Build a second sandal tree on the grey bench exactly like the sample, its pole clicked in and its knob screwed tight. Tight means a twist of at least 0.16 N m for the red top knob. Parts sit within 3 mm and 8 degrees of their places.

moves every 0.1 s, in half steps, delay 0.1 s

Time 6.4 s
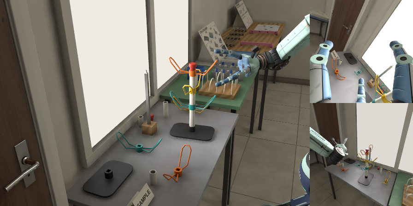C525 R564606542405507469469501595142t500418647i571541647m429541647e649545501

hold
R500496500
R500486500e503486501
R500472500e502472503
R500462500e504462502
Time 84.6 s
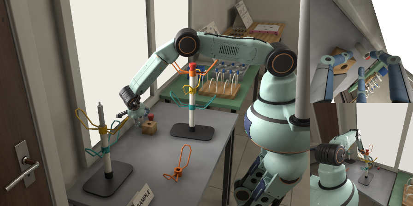C525 R473689609510576564512436576048t500468647i527516647m472516647e530581563

hold
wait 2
R499514510
R499528522
R501532525
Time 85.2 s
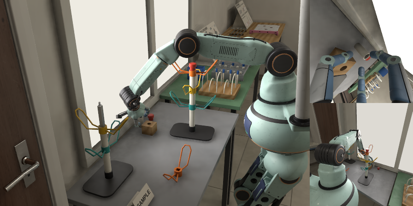C525 R473691610510576564512436576048t500468647i527516647m472516647e530582563

R503528524
R504526521
R502522518
R502514511
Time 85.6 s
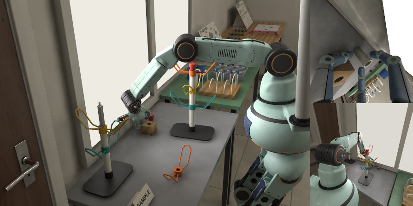C525 R473697615510576564512436576048t500468647i527516647m472516647e529588566

hold
hold
Rt500506500i495497500m506497500
Rm509495500
Rt500506500i495497500m505497500
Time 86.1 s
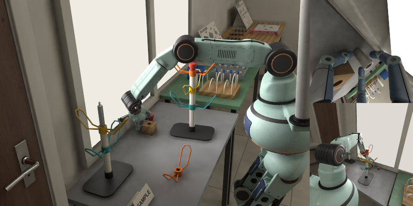C525 R474698616510576564512436576045t500470647i527516647m473516647e529590567

Rt500506500i495497500m505497500
Rt500504498i496497498m504497498
Rt500513494i484491492m516490492
R500496500t500519491i476486486m525485485
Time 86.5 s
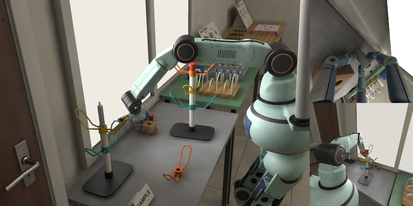C525 R473698616510576564512436576030t500478647i521512647m480512647e529589567

R500480500t500517492i475487486m526487485
R500464500t500511495i476490487
R500460500t500505498i480494491m521495490
R500466500t500501500i484497493m517498493
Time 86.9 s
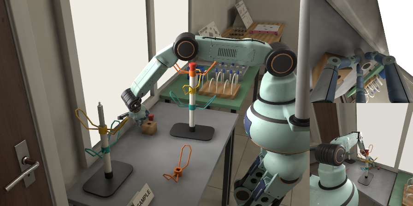C525 R473694616510576564512436576018t500488642i519507645m482505645e529586567

R500482500t500499501i486499495m514500495
R500494500t500497501i489501496m512502496
Rt500495502i492502498m509503498
Rt500494502i494502498m507503498
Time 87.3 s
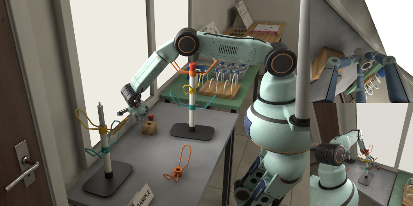C525 R473689616510577564512436576020t500486644i519508645m482507645e530582567

Rt500498501i495500499m505500499
Rt500497502i498501501m499503501
R500496500
R500480493501492502500
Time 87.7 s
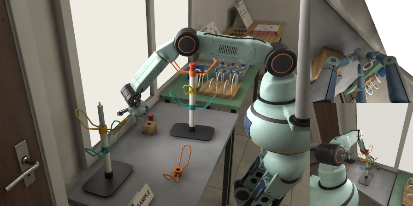C525 R473689616510577564512436576026t500481646i521510646m481509646e530582567

R502462485501484502500t500499500i497500500
R502442477500476504500i496500500
R504434472500470504500m502500500
R505434466500466504500i496500499m503500499
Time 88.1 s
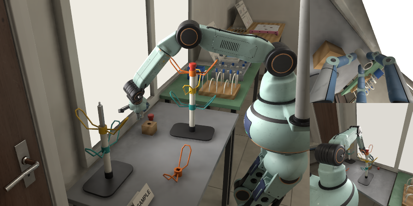C525 R474682613501576565504435576029t500479647i520511648m479511647e533571565

R504438465499464506500
R503444463499464506500m504500498
R500450462498464504500i497500498
R497452462498464504500m505499498
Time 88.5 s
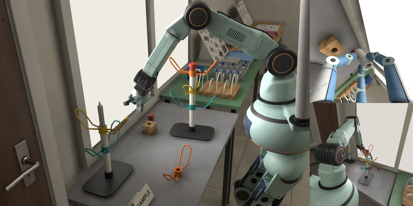C525 R474668605481576562487435575029t500478647i519511648m479512647e541553562

R497454462498464504500i497499498m505499499
R496458463498464504500m505499499
R495460461498466504500
R492462460498466504500i496499499
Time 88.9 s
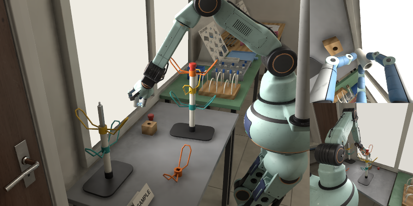C525 R473658596462576553468436570028t500478647i520511647m480511647e549541560

R491460459496464505500m505499498
R491460459496462505500
R490462457496464505500i495500498
R487462456497464502500m505499499
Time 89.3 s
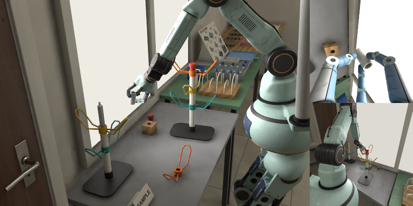C525 R470649587447575539453436560028t500478647i520511647m481511647e556533560

R486460455497464502500i494500498
R484456451497462502500
R482454448496462500500m506499498
R480452444497464499500i494499499
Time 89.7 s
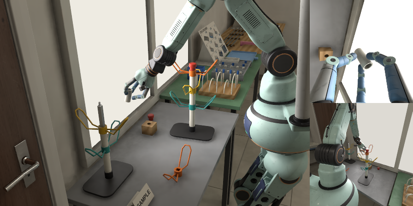C525 R467640576437575521439436546028t500478647i519511646m480511647e563527559

R476450442497464499500
R478458450497470499500
R484468463499480498500
R486472466501484497500m507499498
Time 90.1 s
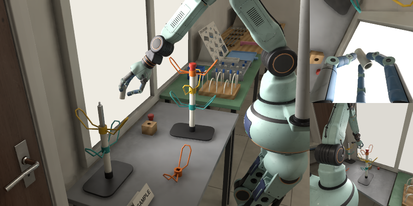C525 R463631564435576503428437530028t500478647i519511647m481511647e567524559

R486470466502484496500i493499498
R481464453503482493500
R472452432505476492500i493498497
R468446418506472491500
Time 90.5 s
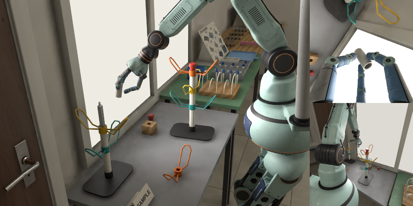C525 R460624555437578496423439520028t500478647i519511647m481511647e568523557

R470446413508472490500m507499497
R469452408508474490500
R467456405511476491500
R468466407511480491500
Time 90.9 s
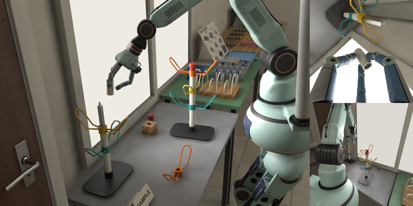C525 R454613536444582488417444500027t500478647i519510647m481511647e566524552

R471474407509482492500i492500497
R478484422509484495500m508499498
R482492441507488496500
R489498462503494498500
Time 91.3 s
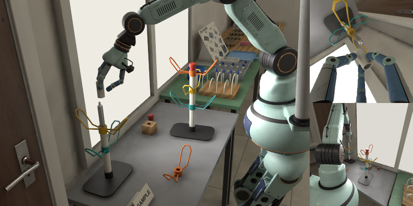C525 R448607517451587488415450484028t500478647i519510646m481511647e560530544

R495500484
Ri492500498
Rm509499497
hold
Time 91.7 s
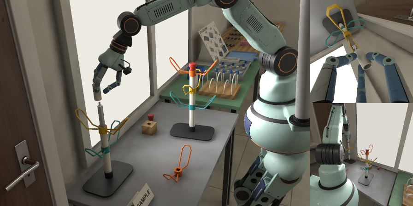C525 R446607512453587488415451481028t500478647i519511646m481511647e558533541

hold
hold
R508504497501500502500
R513512494502500503500i492499497m509499496
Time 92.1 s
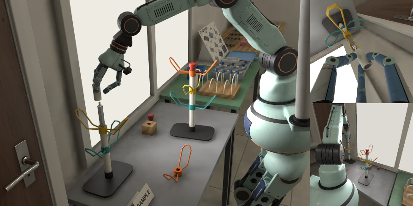C525 R446607512453587488415451481028t500478647i519511647m481511647e558533541

R510518496i492498497
R502522499
R498526501i491498497
R498526501
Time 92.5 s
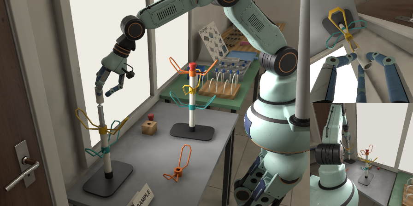C525 R448610512451587489416450481028t500478647i520511647m481511646e559532541

R500532500499500503500
R500542500
R500560500499500503500
R500574500499500503500i490499497m509499498
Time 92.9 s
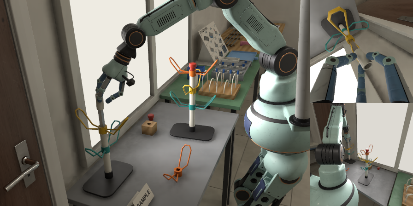C525 R448618512450586489416449481028t500478647i519511647m481511646e557533540

R500568500
R502554499i491498497
R502536499
R502524499t500494500i497501497m505502497
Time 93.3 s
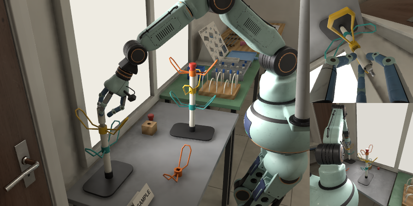C525 R448632512449585489417448481028t500478647i518511647m480511647e553537539

R500512500t500490500i502504498m500504497
R500504500i504505498m499505497
Ri505504499m498504498
Ri505502500m497503499
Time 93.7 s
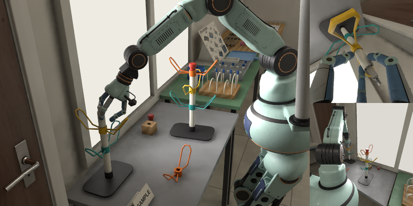C525 R448635512449585489417448481038t500470647i520514645m479514645e552539539

Ri505500502m497502500
Rm496500502
Rm496499502
hold
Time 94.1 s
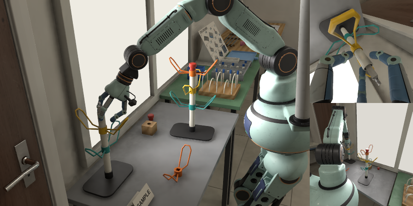C525 R448635512449585489417448481046t500469647i527516646m474517645e552539539

Ri501500500
hold
R504498500t500497500i503501500m498501500
R524490504
R545482512t500498500
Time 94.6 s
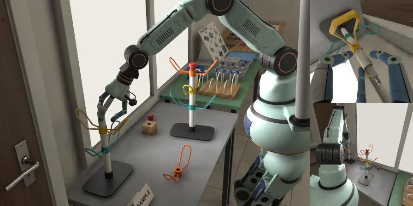C525 R449635512449585489417448481050t500467647i528516646m472517646e553538539

R558470521500502500500
R562462532
R569464547
R574476555500502496500
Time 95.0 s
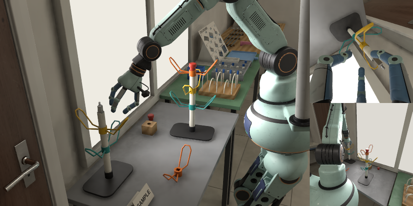C525 R461628517449585489417447482052t500466647i530517647m471517646e562529543

R581506547500502493500
R584538530501498490500
R580562512501496490500
R572574498500496488500
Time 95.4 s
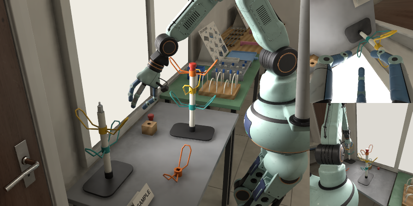C525 R479632526453587489415451481052t500466647i530517647m471517646e573520548

R566578490498496489500
R565580483499494491500
R566584481501494490500
R562584478501496490500
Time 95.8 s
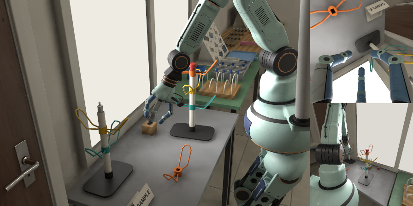C525 R495649523459590487412457478052t500466647i530517647m471517646e571522546

R559582478502496492500
R559580478502496492500
R559582478505496492500
R560584479505496492500
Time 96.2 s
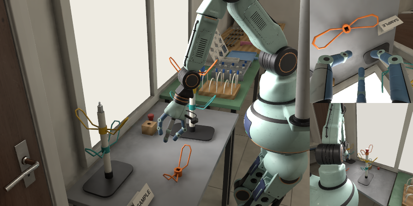C525 R508667519466593487410463475052t500466647i530517647m471517646e563528541

R559584485505496492500
R555584487505496492500
R547570492506498494500
R533552496505498497500
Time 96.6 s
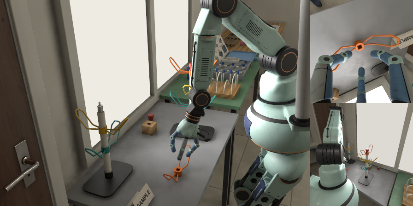C525 R520686516471595490409469471052t500466647i530517647m471517646e554539533

R519528500
hold
hold
hold
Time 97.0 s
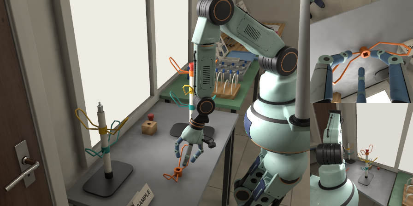C525 R524691516472596491409470470052t500466647i530517647m471517646e550545529

hold
R494518499
R489534497500498500500
R485540495
R485536495500498500500
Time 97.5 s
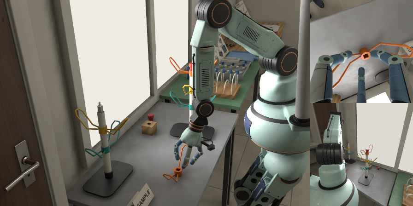C525 R523694516472596491409471470052t500466647i530517647m471517646e548548528

R489532497
R492528498
R496516498
hold
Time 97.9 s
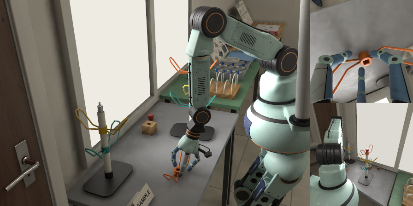C525 R520702515472596491410471469052t500466647i530517647m471517646e544555527

R500500500
Rt500505500i496498500m504498500
hold
Rt500505500i496498500m504498500
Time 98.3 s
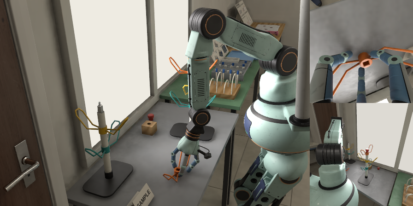C525 R520702515472596491410471469048t500468647i528516647m472516646e544556527

Rt500505500i496498500m504497500
Rt500504500i496498500
Rt500501500i499499500m501499500
Rt500507497i490495496m509495496
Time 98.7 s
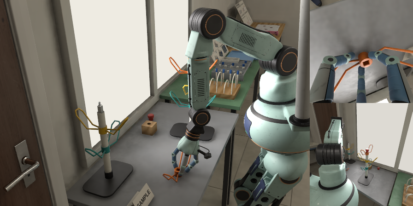C525 R520702515472596491410471469038t500474647i524514647m476514646e544556527

Rt500514494i481489491m518490491
Rt500518492i476487487m524487487
Rt500511495i478490489m522490490
R500496500t500489505i500504502m500504503
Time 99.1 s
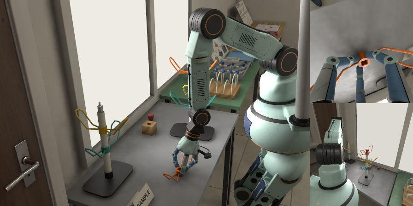C525 R520702515472596491410471469025t500485642i522508645m478507644e544556527

R500480500t500487506i500505502m499505503
R500464500t500486505i500505502m500506502
R500460500t500496501i498504501m502505501
R500466500t500501499m503504500
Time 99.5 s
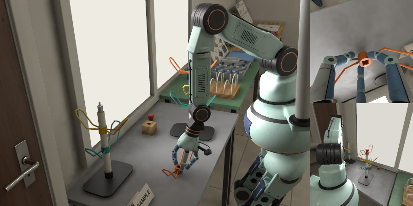C525 R520697515472596491410470469039t500472648i524513647m476512647e546552528

R500480500t500503499i497501499
Rm503501499
Ri496499499m504499499
Ri496499498m504499498
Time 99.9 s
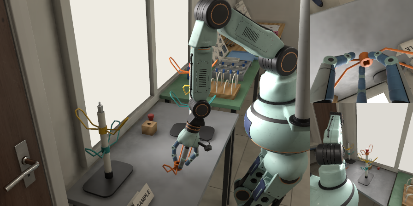C525 R520694515472596491410471469038t500474647i523515648m476515648e548548529

Ri496498498m504498498
Rm504498498
Ri495498498m505498498
hold
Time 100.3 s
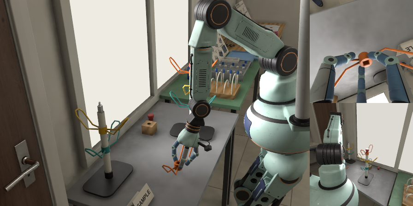C525 R520694515472596491410471469037t500475647i523514647m477514647e548548529

R499496498m505498499
R492476498497498499500
R485452495496498498500i494498499m506498499
R477428493496496498500m506499498
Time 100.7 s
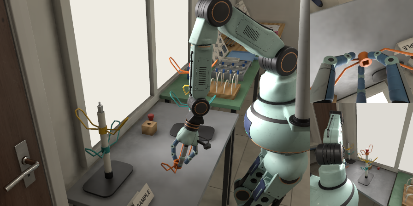C525 R519690514473596489410471468036t500475647i523513647m477512647e549546530

R470412490496496498500
R472412489495496496500
R475418490498496497500i493499498m506500498
R475420490499496498500
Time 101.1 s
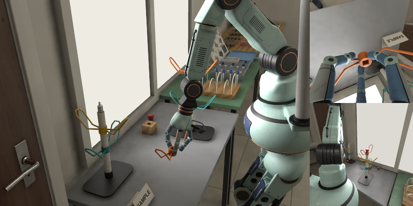C525 R513672512475596486410472467036t500475647i523513647m477512647e559533535

R469408488501496497500
R468400487i492498497m507500498
R467398485502498499500
R464398484503498498500
